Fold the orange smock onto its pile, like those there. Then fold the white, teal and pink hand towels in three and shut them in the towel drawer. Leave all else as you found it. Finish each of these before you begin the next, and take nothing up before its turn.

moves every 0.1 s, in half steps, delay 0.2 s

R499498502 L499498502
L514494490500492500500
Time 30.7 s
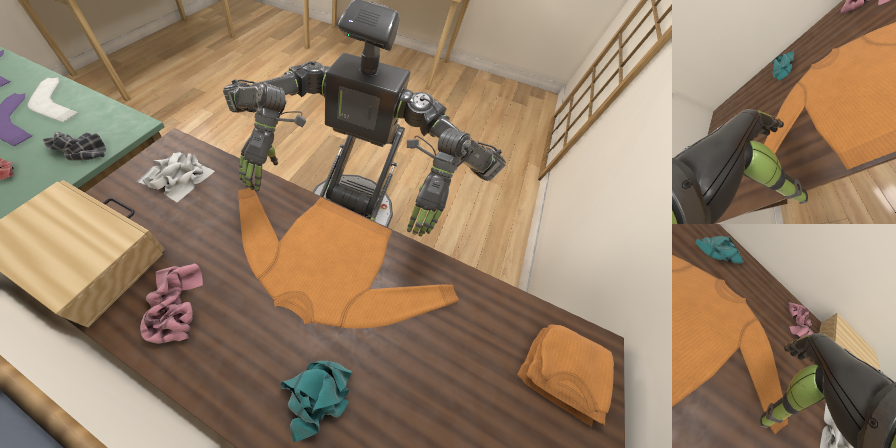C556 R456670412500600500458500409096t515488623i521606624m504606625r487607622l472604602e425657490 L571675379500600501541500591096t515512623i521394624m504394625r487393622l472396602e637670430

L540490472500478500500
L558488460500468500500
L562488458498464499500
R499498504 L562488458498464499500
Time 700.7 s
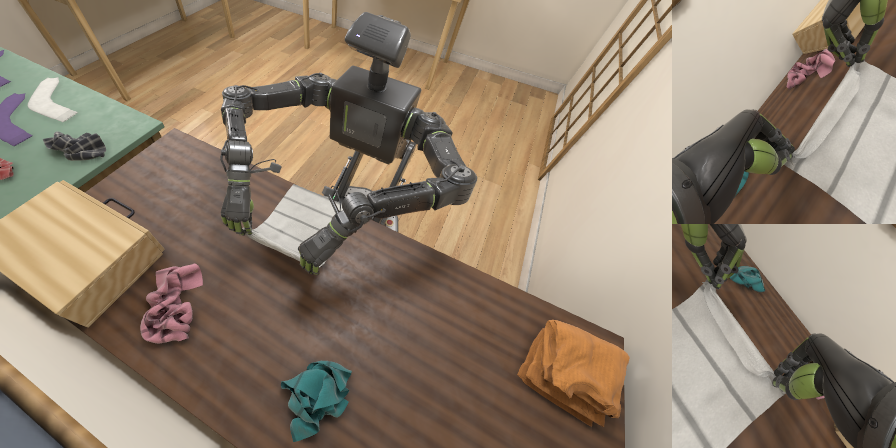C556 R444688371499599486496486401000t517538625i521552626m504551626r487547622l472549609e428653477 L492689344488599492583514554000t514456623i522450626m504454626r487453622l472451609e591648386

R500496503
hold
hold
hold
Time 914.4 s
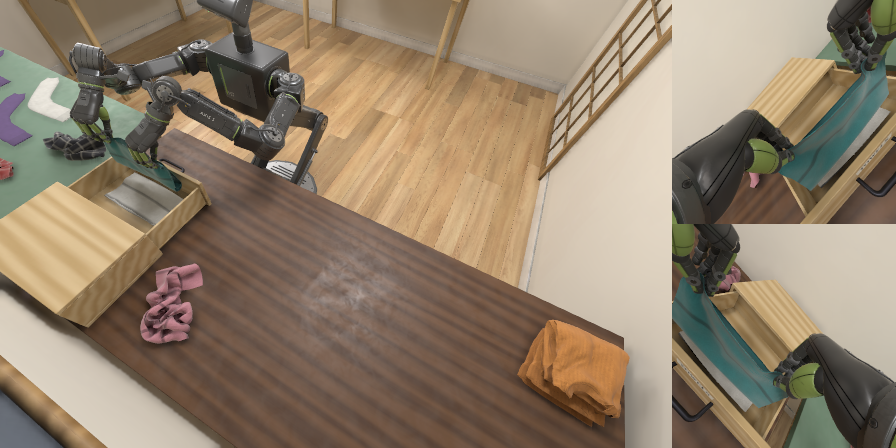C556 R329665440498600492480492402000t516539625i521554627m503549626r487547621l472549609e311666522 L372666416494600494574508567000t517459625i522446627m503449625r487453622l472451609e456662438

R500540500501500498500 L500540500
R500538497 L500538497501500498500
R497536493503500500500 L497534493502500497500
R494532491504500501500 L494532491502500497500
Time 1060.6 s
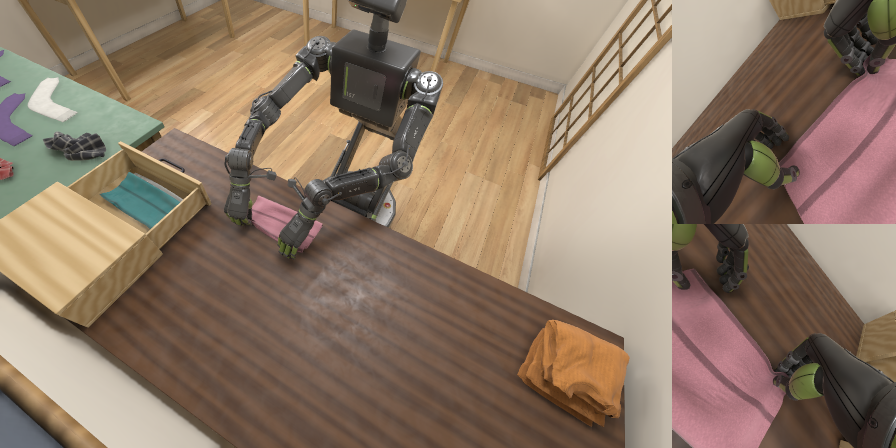C556 R436715398502600508480509402000t517540624i522552626m503546625r487547622l473549610e446673493 L477715375502600503571497570042t515482625i521425625m504425625r487424621l472422609e560674427

L502500501
hold
L502502501
L502502501
L500504503
hold
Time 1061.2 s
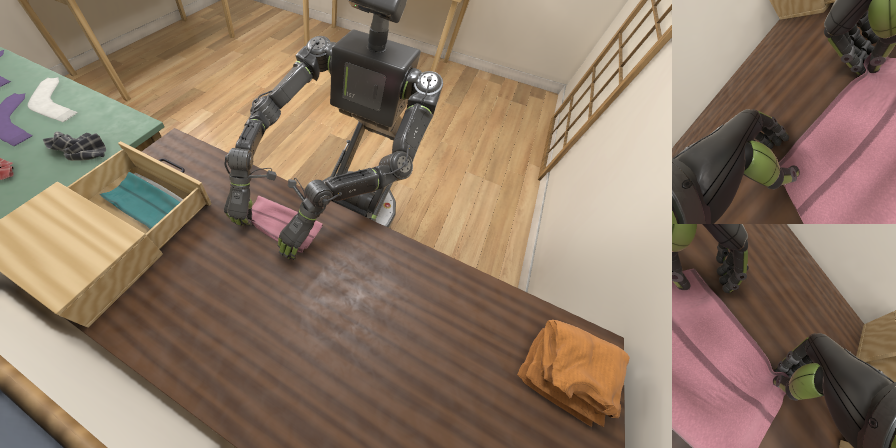C556 R436715398502600508480509402000t517540624i522552626m503546625r487547622l473549610e446673493 L477716375502600503571497570042t515482625i521425625m504425625r487424621l472422609e560674427

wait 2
L502498501
L502500501
L502502501
L502502501
L502504501t500499499
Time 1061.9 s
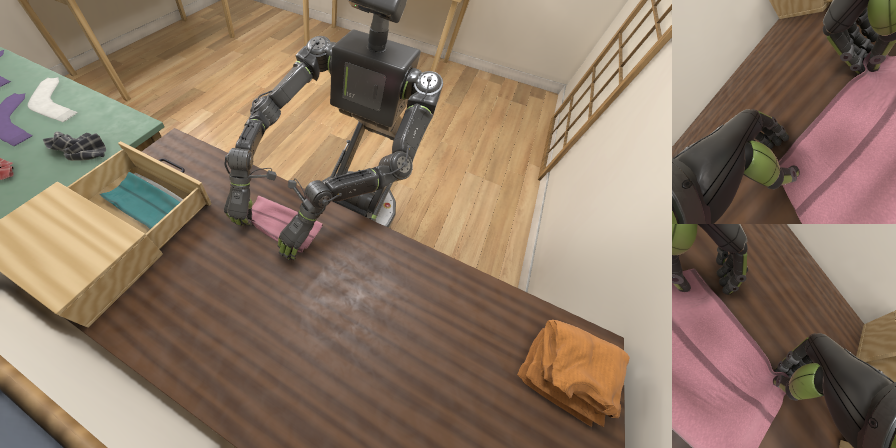C556 R436715398502600508480509402000t517540624i522552626m503546625r487547622l473549610e446673493 L477717375502600503571497570042t515482625i521425625m504425625r487424621l472422609e560674428

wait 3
L503502502t500495500i500505500m500505500r500504500l500505500
L505502503
L505502503r500504500l500505500
L507502505t500496500i500505500m500505500r500504500l500505500
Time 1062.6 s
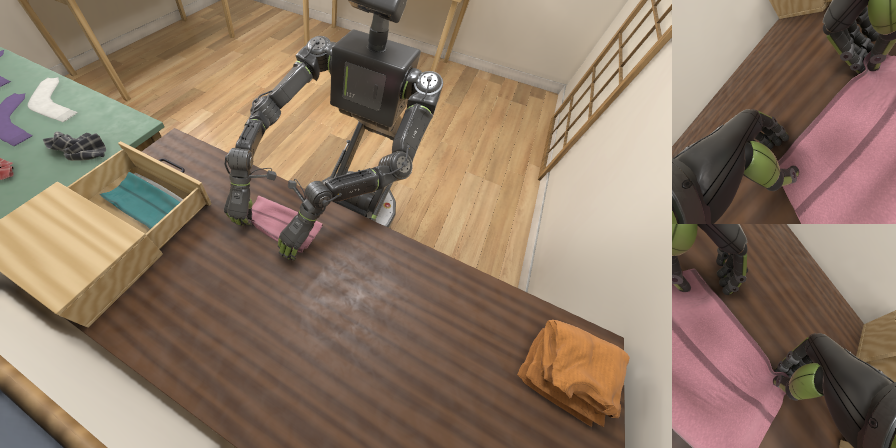C556 R436715398502600508480509402000t517540624i522552626m503546625r487547622l473549610e446673493 L477717375502600503572497570042t515482624i521425625m504426625r487425621l472423609e560674428

L505502506i500505500r500504500l500505500
L505502506t500497500i500505500m500505500r500504500l500505500
L505502506t500497500i500505500m500505500r500504500l500505500
L507502505t500497500i500505500m500505500r500504500l500505500
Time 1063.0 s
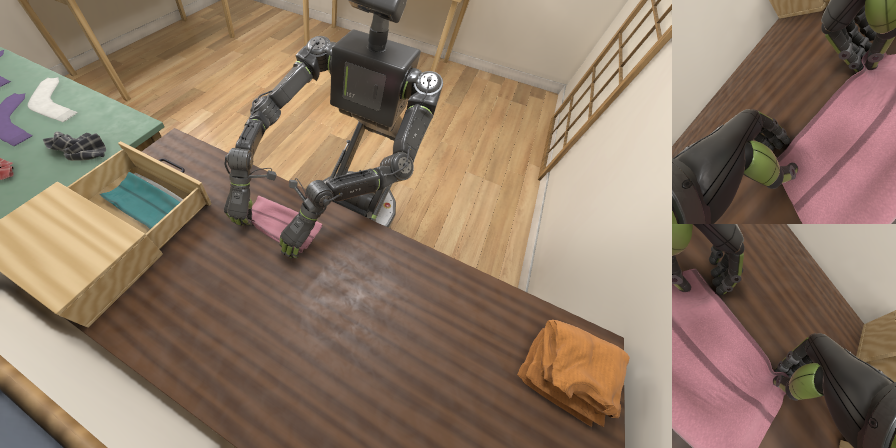C556 R436715398502600508480509402000t517540624i522552626m503546625r487547622l473549610e446673493 L478717376502600503571497570030t515477624i521432625m504432625r487430621l472430609e561675427

L507502505t500497500i500505500m500505500r500504500l501505500
L505504506t500497501i500506500m500505500r500504500l501505500
L505504506t500497501i500506500m500505500r500504500l500505500
L507504505t500497501i500506500m500505500r500504500l500505500
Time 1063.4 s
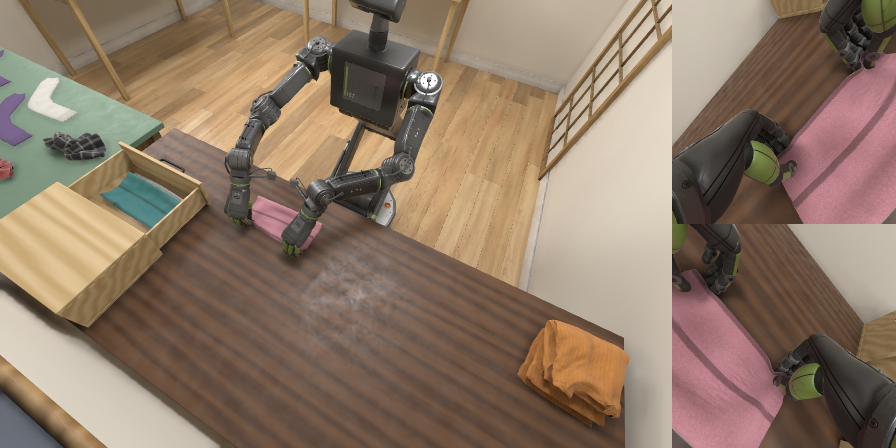C556 R436715398502600508480509402000t517540624i522552626m503546625r487547622l473549610e446673493 L478717376502600502571497570021t515473624i521438626m504438625r487435621l472436609e563676427

L508504506t501495500i500506500m500505500r500504500l500505500
L508504506t501494500i500507500m500505500r500504500l500505500
L508504506t500494500i500508499m500505500r500504500l500505500
Lt500494500i500509498m500505500r500504500l500505500
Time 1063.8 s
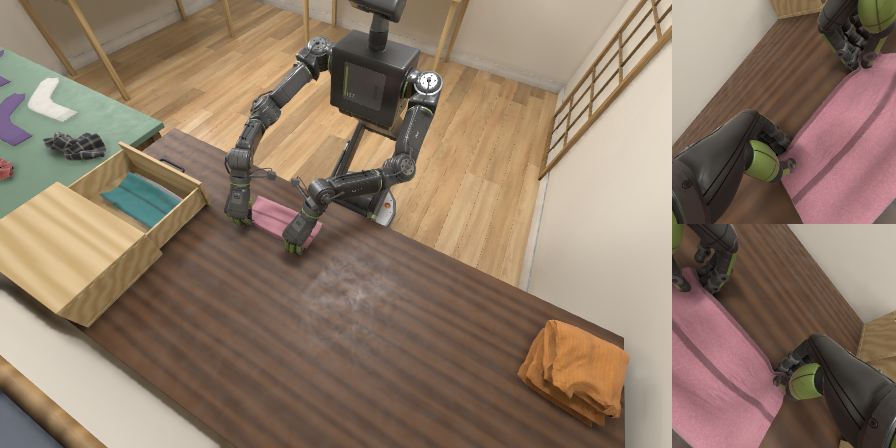C556 R436715398502600508480509402000t517540624i522552626m503546625r487547622l473549610e446673493 L479717377502600502572497570010t515469625i521444626m504444625r487440621l472442609e564677427

L507506505t500493500m501506500r500504500l500505500
L507506505t500492499i500504498m501506499r500504500l500505500
L506506502500500497500t501487496i499508497m501504498r500508500
Lt503470488i498517493m501508495
